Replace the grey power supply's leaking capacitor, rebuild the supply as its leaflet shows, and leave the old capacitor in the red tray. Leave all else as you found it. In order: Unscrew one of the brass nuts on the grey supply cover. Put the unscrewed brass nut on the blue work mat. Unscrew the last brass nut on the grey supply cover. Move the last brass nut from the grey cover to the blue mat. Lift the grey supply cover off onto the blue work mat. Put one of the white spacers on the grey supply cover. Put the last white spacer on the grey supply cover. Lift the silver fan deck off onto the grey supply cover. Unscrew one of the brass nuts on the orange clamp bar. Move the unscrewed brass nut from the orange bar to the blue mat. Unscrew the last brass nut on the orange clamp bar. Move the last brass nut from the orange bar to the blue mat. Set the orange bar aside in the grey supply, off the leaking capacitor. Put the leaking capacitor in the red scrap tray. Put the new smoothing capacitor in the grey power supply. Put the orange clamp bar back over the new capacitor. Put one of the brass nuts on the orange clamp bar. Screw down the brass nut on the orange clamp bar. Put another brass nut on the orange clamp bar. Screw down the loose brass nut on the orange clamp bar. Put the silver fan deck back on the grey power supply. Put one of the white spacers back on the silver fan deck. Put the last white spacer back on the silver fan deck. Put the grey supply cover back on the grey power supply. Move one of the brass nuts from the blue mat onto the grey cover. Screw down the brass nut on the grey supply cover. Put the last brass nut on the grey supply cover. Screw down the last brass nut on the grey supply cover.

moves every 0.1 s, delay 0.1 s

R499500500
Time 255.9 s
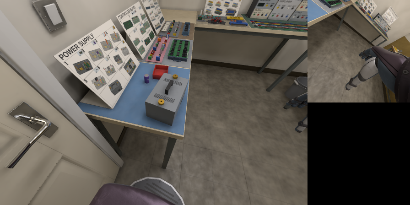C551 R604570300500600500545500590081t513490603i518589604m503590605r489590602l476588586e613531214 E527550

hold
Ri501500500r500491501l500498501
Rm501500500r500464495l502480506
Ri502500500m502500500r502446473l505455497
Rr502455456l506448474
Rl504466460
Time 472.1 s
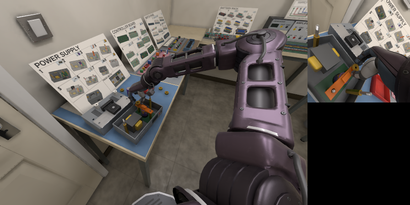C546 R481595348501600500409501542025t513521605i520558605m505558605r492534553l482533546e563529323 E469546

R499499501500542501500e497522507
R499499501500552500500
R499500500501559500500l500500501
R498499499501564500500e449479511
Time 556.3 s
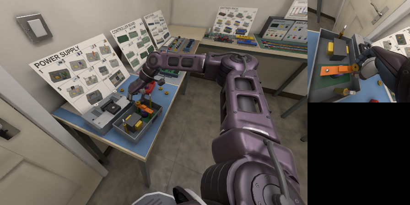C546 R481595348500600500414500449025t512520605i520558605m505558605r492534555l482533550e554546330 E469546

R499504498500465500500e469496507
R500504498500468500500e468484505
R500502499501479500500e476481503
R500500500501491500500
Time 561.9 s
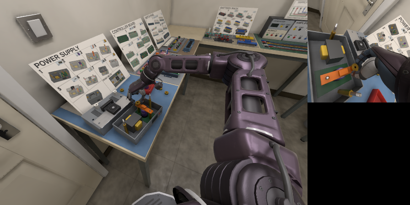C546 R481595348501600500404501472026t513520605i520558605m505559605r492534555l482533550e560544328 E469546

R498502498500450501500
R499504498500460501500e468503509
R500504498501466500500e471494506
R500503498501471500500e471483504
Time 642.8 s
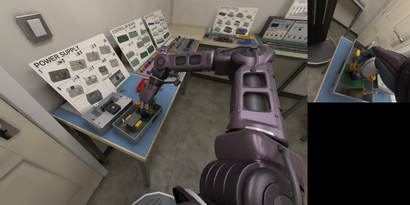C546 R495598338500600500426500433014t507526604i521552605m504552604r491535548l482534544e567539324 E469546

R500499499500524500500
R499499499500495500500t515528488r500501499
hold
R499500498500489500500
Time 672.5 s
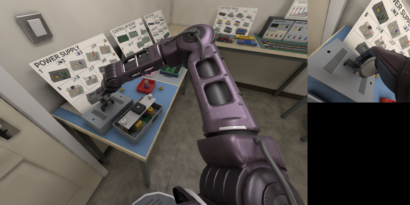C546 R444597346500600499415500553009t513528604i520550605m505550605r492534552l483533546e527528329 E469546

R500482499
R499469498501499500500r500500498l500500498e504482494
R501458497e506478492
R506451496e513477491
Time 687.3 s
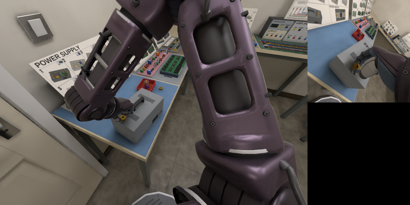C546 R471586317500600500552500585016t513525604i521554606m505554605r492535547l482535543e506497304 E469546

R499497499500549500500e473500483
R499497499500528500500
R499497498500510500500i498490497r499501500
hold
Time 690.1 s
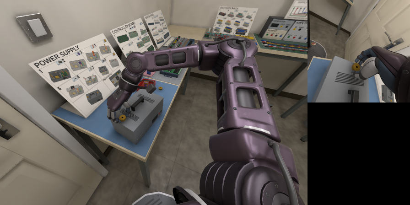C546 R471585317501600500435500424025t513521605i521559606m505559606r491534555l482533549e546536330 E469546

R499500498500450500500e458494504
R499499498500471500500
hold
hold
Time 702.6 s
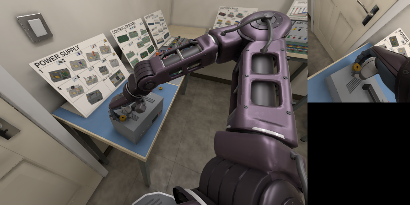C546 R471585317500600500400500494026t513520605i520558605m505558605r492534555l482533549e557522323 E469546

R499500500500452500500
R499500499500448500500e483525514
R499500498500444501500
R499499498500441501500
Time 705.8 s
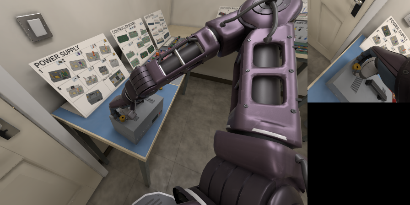C546 R471586317501600500409501541017t512525604i520553605m505555605r492534548l482535543e553513320 E469546

R499499500500557500500e454491505
R499500499500557500500e441472492
R499500499500557500500e433457475
R500500499501557499500e430452460
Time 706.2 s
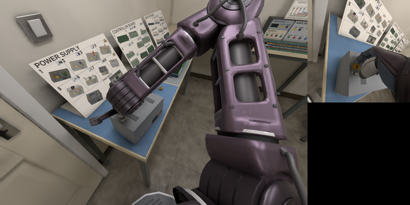C546 R471586317500600499471501596017t513525604i520553606m505555605r491535547l482535543e531507319 E469546

R500499500501558499500e437465461
R500499499500557500500t502513496r500501500e450484472
R501500499500556500500t502515496m499492497e459495479
R501499499500556500500e463497479
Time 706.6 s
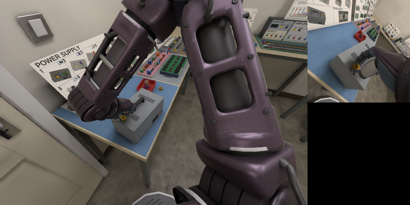C546 R471586317500600500547500588017t515524605i520553606m505554605r491536547l482535543e509497307 E469546

R500499499500556499500t500515495e466499479
R500499498500547500500t500516495
R500499498500526500500e487503495
Rt500513497i499493498m500494498
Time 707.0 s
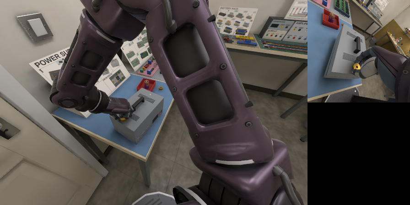C546 R471585317500600500589500546016t514525605i520553606m504554605r491536547l482535543e500498301 E469546

R500499498500501500500t500510497i499495498m500495498
hold
Rt500509497
R500500498500498500500t500504499i500498499m500498499
R500500498500493500500t500499500i500501500m500501500
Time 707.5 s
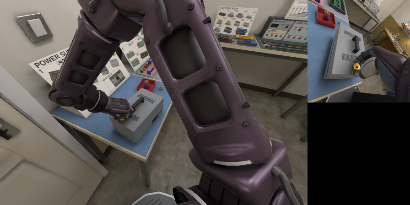C546 R471586317500600500589500545017t514524605i521553605m505554605r491536547l482535543e499498301 E469546

R500499498500476500500t500497500i500503500m500503500
R500499499500457500500t500496500i500504500m500505500
R500500499500444500500m500504500
R500500498500441500500i500503500m500501500r500500501l500499502e538498517
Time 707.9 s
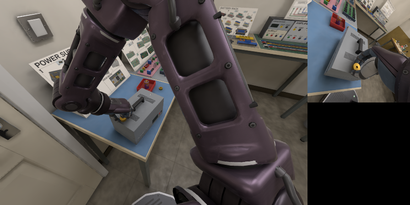C546 R471586317500600500572500569023t514521605i521556605m505557605r491536547l482535543e502496301 E469546

R500500498500441500500t499499500r500497503e547506528
R500499500500441501500t499500500i499500500m501499500r500498505l501498505
R499500500500441501500r500499503l500500503e562522534
R499499498500440501500t499501500r500500502l500500502e574543542
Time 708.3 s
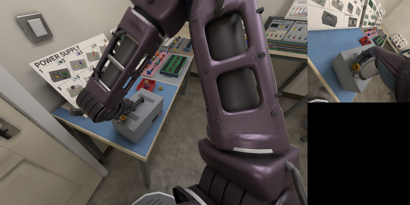C546 R471586317500600499489501599026t513520605i520559605m505558605r491534551l482533546e525498312 E469546

R499500500500441501500r500500502l500500501e578560541
R500500501501442501500l500500501e571556525
R500500501501446500500l500500501
R499499499500449500500r500500502l500500501
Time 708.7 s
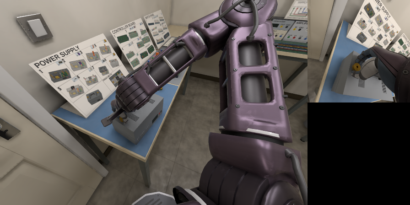C546 R471586317500600499427501569025t513520605i520558605m506558605r492534553l482533547e546515322 E469546

R499499499500453500500l501500501
R499499501500456501500r500500502l501500501e515518503
R499499502501458501500e510528509
R499500501500456501500l500500501
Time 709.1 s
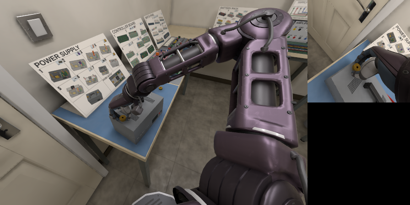C546 R471585317501600500400501503025t513521605i520558605m506558605r492534555l482533549e558524324 E469546

R500501499500452500500
R499500498500448500500
R499500498500444501500e472520513
R499500498500441501500
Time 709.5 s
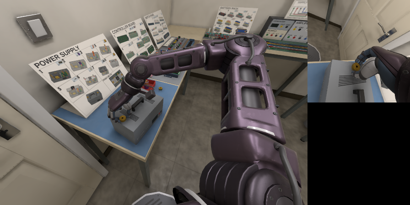C546 R471586317501600500419501441025t513521605i520558605m506558605r492534555l482533550e551535329 E469546

R499500498500440501500e455507510
R499499498500447500500e455494505
R499499499500468500500
R500499499501487500500
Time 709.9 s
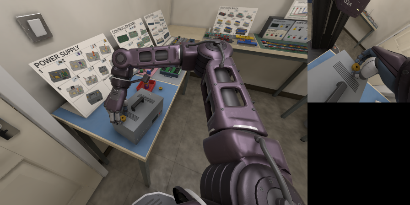C546 R471586317500600499474499403025t513521605i520558605m506558605r492534555l482533550e539536331 E469546

hold
hold
Rt500503500i500498500m500498500e499495499
R499500499500501500500t500506500i500495500m500495500
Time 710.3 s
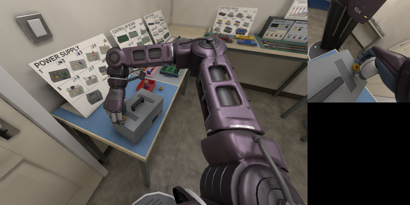C546 R471586317500600500485500401025t513521605i520558605m506558605r492534555l482533550e535534331 E469546

R499500498500502500500e500492498
Rt500501500i500495500m500495500e500492498
R500500499501502500500t500504499i500499500m500499500
R500500499500503500500t501510497i499497499m500497498r500500499l501500499
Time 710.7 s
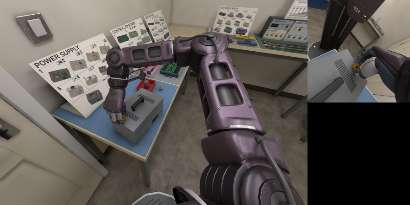C546 R471586317500600500484500401020t513522605i520554606m506555606r492534555l482533550e536531330 E469546

R500500499500513500500t501516495i499495498m499495497r500500497l500500498
R500500499500525500500t501516495i499493498m499493497l501500498
R500499499500540500500l500500498
R499499498500550500500i499493498r500500498l501500498
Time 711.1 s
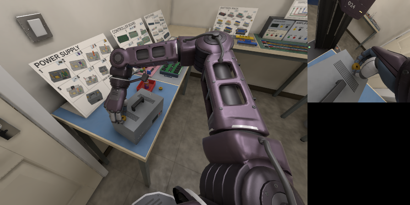C546 R471586317500600500461500408017t512525604i520554605m505554605r492534553l482533548e543531329 E469546

R499499498500555500500t503514496r500500498e536484487
R499499498500555500500r500500498l500500498
R499499498500551500500e517465481
R498499499500545501500r500500498l500500498e501453477
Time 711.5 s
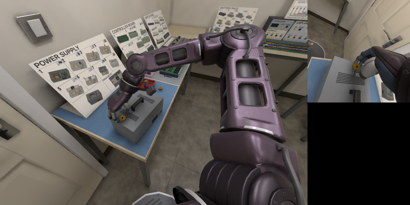C546 R471586317501600501409501458017t511525604i520554605m505554605r492534551l482533546e554522324 E469546

R498499499500541500500e488446474
R499499498499535500500e487461480
R499499498499531500500t503515496r500501498l500501499e495485492
R499500499499529500500e503507504
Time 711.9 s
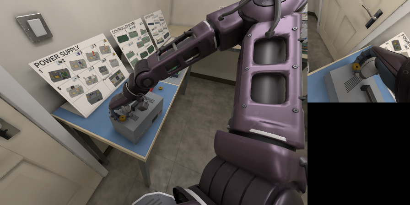C546 R471586317501600500400501509016t511525604i520554605m505554605r492534549l482533544e551507317 E469546

R499500499500533500500e504522513
R499500499500543500500e496530520
R498499500501553500500e479523520
R498499500501557500500t505514496i498492498r500501499l500501499e458500509
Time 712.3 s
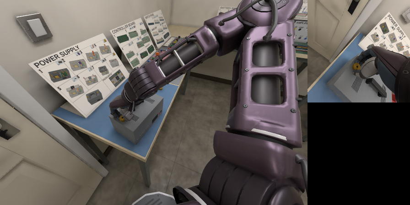C546 R471586317501600499417501555016t511526604i520554605m505555605r492534548l482534543e548516322 E469546

R498499499501557500500e443476494
R498499499500558500500e433457476
R499500500500557499500e432455464
R499499500500558499500e434461457
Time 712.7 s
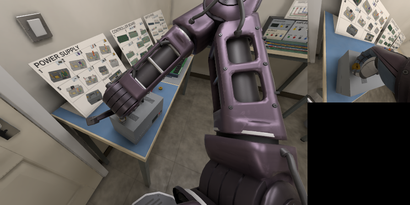C546 R471586317500600499478501598016t512525605i520554605m505554605r492535547l482535542e524502315 E469546

R499499500501558499500e444479466
R499499500501558499500e456494478
R500500500500557499500e463500483
R500500499499557499500e465500481
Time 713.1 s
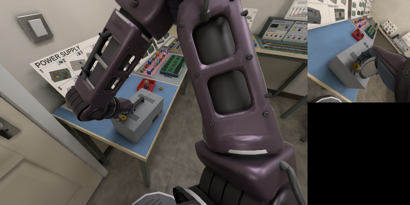C546 R471586318500600500545500590017t513525605i520554605m505554605r492535547l482535542e510497306 E469546

R499499499499549500500
R499499498500529500500e486504495
R499500498499511500500
hold
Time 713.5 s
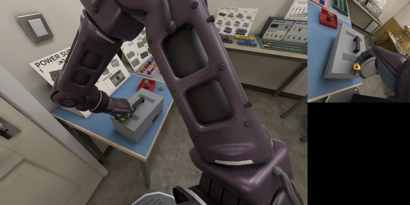C546 R471586317499600501588500547017t512524605i520553605m505554605r492535547l482535542e500497301 E469546

hold
hold
hold
hold
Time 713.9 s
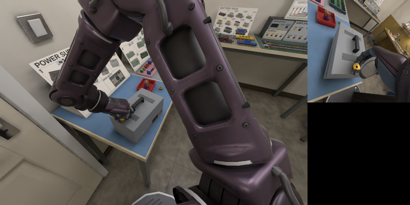C546 R471586317500600500589500545017t513525605i520554605m505554605r492535547l482535542e499498301 E469546

hold
hold
R500500498500498500500t501509498i499495499m500497499
R500500498500493500500t500502500i500499500m500499500
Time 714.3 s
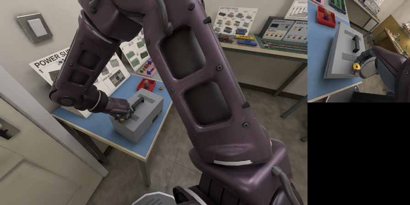C546 R471586317500600500589501546017t513525605i520554606m505554605r492535547l482535542e499498301 E469546

R500500499500474500500t500498500i500502500m500502500
R500500499500455500500t500496500i500504500m500504500
R500500499500444500500m500504500e526491505
R500500499500441500500e537499518
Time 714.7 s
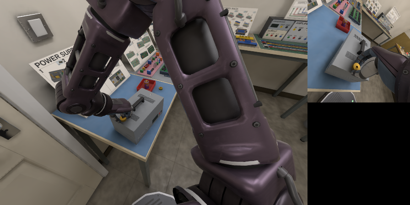C546 R471586317500600500555500583024t513521605i520558606m504557605r492535547l482535542e505495301 E469546

R499500499500440500500r500498502l500499501e546505526
R499500499500441501500m501500500r500499505l500498504e554513530
R499499499501441501500r500499504l501497504e563525535
R499499498501441501500r500500503l501499505e573542540
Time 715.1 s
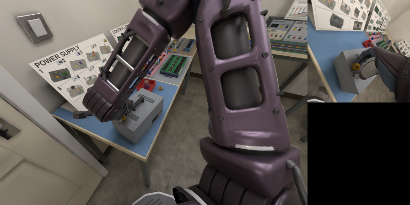C546 R471586317500600499477501597025t513520605i520558606m505558605r492534551l482533546e526499313 E469546

R500500499500440501500r500501503e577557537
R501500501500442501500r500501503e570552523
R500500501501446501500l500500502
R499499499501450500500r500500502
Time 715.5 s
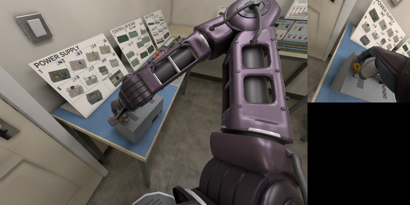C546 R471586317500600499415500552026t513520605i520559606m505558605r492535554l482533549e551517322 E469546

R498500499500453500500
R499499500500457500500r500499501e513513501
R499499502501458501500
R499500501501456501500
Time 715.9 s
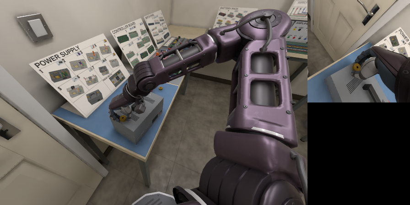C546 R471586317501600500400501495026t513520605i520559606m505558605r492534555l482533550e557522323 E469546

R499500499500452500500
R499500498500448500500
R499500498500443500500e472520514
R499500498500442501500
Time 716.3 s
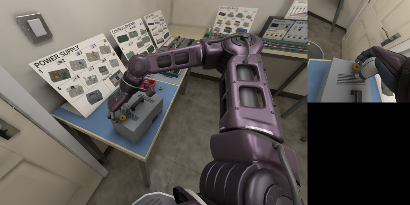C546 R471586317501600500426501432026t513520605i520559606m505558605r492534555l482533550e551533329 E469546

R499499498500440500500e455508510
R499500498500448500500e458499505
R500499499500469500500
hold
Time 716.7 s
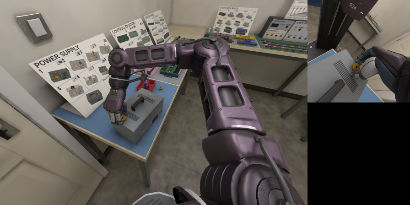C546 R471586317500600500481500402026t513520605i520559606m505558605r492534555l482533550e538535331 E469546

R501499499
hold
Rt500505499i500495499m500496500
Rt500507499i500493499m500495500e500495499
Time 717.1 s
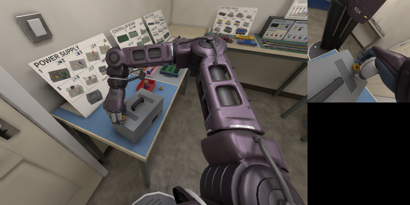C546 R471586317500600500485500401024t513521605i520558606m505557605r492534555l482533550e536534331 E469546

R500500499500501500500i500494500m500495500
R500500498500502500500t499500500i500499500m500495500e501492498
Rt500504499i499499499m500498499e501493498
Rt501510497i499496498m500497498r500500498l500500499
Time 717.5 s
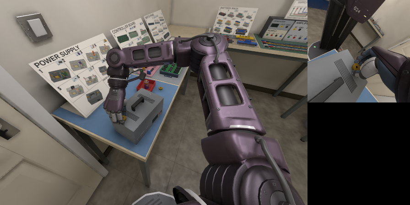C546 R471586317500600500484500401019t512522605i520554605m505554606r492534555l482533550e536531330 E469546

R499500499500502500500t502512497m500497498l500500498
R499500499500511500500r500500497l501500498
R500500499500523500500l501500498
R500499499500537500500r500500498l501500498
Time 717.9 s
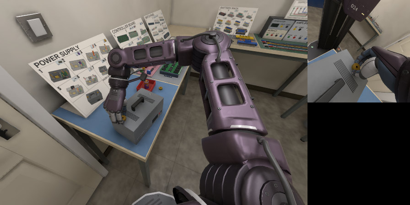C546 R471586317500600500470500405018t513524604i520554605m506554605r492534553l483533548e539531330 E469546

R500499498500549500500i499495499m499496498r500500498
R500499498500555500500e538484487
R500499498500556500500m500495498r500500498l500500498
R499499498500551500500t502512496r500500498
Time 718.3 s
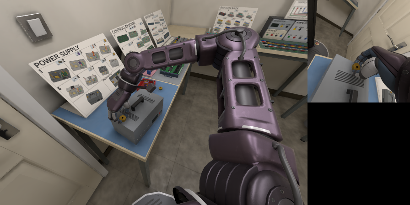C546 R471586317500600500415500447017t512524604i520554605m505554605r492534551l483533546e552526326 E469546

R499499498500545500500t502513496i499493498m500494498r500500498l500500498
R498500499500541500500r499501498l500501498
R499499498500536500500e485455478
R500499498500530500500e491476487
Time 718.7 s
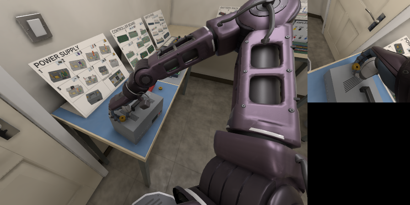C546 R470586317500600500400500496017t512524604i520554605m505554605r492534548l482534544e553514320 E469546

R499500498499528500500e501501501
R499500499500530500500t504513496r500501499l500501499e504518511
R499500499500540500500e499528518
R499499499501550500500e482520517
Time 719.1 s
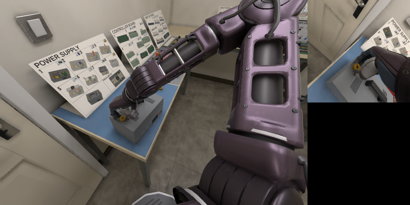C546 R471586317500600499410500543017t511525604i520554605m505555605r492535547l482535543e551513320 E469546

R499499500500556500500
R499499499500557499500e446481497
R499499498500557499500e434461480
R499499499501557499500e430455467
